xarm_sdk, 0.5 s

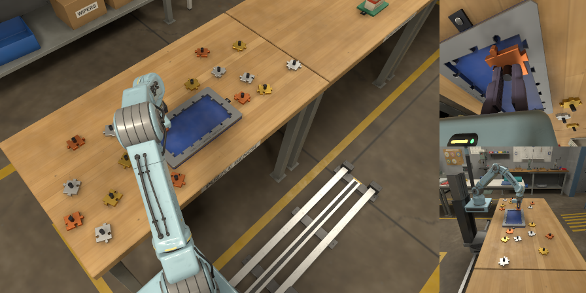R 570 -289 63, -1 0 -100, 99 -16 -1, 13. Base. Camera -115 69 1060, 39 -38 -84, -69 -72 1
arm.set_servo_cartesian([569.7, -289.3, 63.4, -179.4, 0.1, 80.6])
arm.set_gripper_position(156)
base.move(0.0, 0.0, 0.0)

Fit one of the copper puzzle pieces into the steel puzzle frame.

arm.set_servo_cartesian([572.6, -284.5, 56.6, -179.4, 0.1, 79.8])
arm.set_gripper_position(0)
